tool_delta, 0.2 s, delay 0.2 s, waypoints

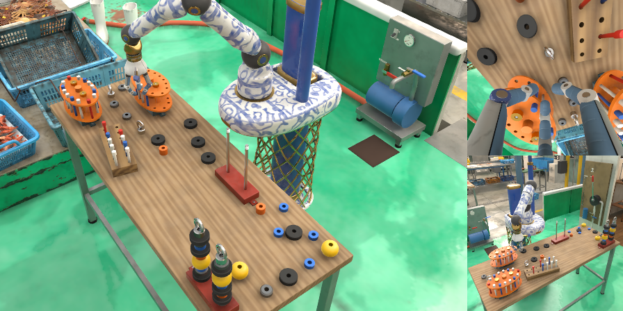R -375 1147 1674, 0 100 1, -94 0 34, 27, tips 0 -22 146, 19 10 147, -19 11 147. Base. Camera 1326, 1 67 74, 100 -1 0

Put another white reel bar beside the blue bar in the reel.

R589487509500500464501t500500500i500500501m500500500 B500500500
